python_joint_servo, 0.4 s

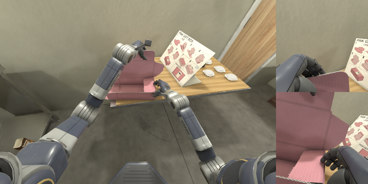R joints 50 23 -66 101 14 -43 39, 582 -113 849, 42 43 -80, 91 -17 39, 71, tips 15 5 124, 21 91 125, 3 91 124, -13 87 122, -27 89 109. L joints 1 60 -35 76 14 -59 53, 692 -42 1047, 43 -50 -76, -90 -13 -42, 40, tips 15 -19 124, 21 -74 125, 4 -75 125, -12 -75 122, -27 -77 109. Torso joints 507. Base. Head 0 49. Camera 110 -1 1366, 66 0 -75, 0 -100 0
right.servo_j([0.870, 0.406, -1.153, 1.757, 0.237, -0.759, 0.686])
right.gripper.move(0.071)
right.move_thumb(0.015, 0.005, 0.124)
right.move_index(0.021, 0.091, 0.125)
right.move_middle(0.003, 0.091, 0.124)
right.move_ring(-0.013, 0.087, 0.122)
right.move_little(-0.027, 0.089, 0.109)
left.servo_j([0.017, 1.054, -0.606, 1.323, 0.236, -1.030, 0.924])
left.gripper.move(0.040)
left.move_thumb(0.015, -0.019, 0.124)
left.move_index(0.021, -0.074, 0.125)
left.move_middle(0.004, -0.075, 0.125)
left.move_ring(-0.012, -0.075, 0.122)
left.move_little(-0.027, -0.077, 0.109)
torso.move(0.507)
base.move(0.000, 0.000, 0.000)
head.move(-0.001, 0.852)

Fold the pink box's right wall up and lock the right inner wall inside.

right.servo_j([0.864, 0.418, -1.152, 1.753, 0.256, -0.773, 0.686])
right.gripper.move(0.080)
right.move_thumb(0.015, 0.000, 0.124)
right.move_index(0.021, 0.095, 0.125)
right.move_middle(0.004, 0.094, 0.125)
right.move_ring(-0.013, 0.095, 0.122)
right.move_little(-0.028, 0.095, 0.107)
left.servo_j([0.016, 1.055, -0.605, 1.323, 0.236, -1.030, 0.924])
left.move_index(0.021, -0.075, 0.125)
left.move_middle(0.004, -0.074, 0.125)
left.move_little(-0.028, -0.077, 0.109)
